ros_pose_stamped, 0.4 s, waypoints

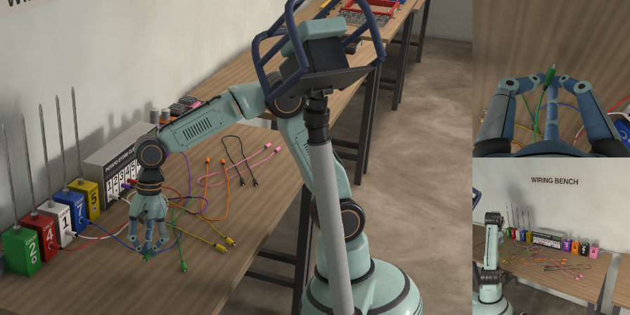R 371 319 78, -5 21 -98, 98 -17 -9, 5, tips 0 -18 145, 6 4 145, -4 5 141. Base. Camera -301 1491 1005, 32 -84 -45, -93 -37 3
pose: {position: {x: 0.3710, y: 0.3188, z: 0.0783}, orientation: {x: -0.763, y: -0.638, z: -0.047, w: 0.096}}
gripper: {position: 0.0051}
thumb: {thumb_x: 0.0000, thumb_y: -0.0180, thumb_z: 0.1452}
index: {index_x: 0.0055, index_y: 0.0042, index_z: 0.1449}
middle: {middle_x: -0.0043, middle_y: 0.0051, middle_z: 0.1411}
base: {forward: 0.0000, left: 0.0000, turn_left: 0.000}

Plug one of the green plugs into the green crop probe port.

pose: {position: {x: 0.4539, y: 0.3691, z: 0.0762}, orientation: {x: -0.930, y: -0.353, z: -0.103, w: 0.016}}
gripper: {position: 0.0296}
thumb: {thumb_x: 0.0000, thumb_y: 0.0118, thumb_z: 0.1264}
index: {index_x: -0.0274, index_y: -0.0159, index_z: 0.1109}
middle: {middle_x: 0.0216, middle_y: -0.0130, middle_z: 0.1161}
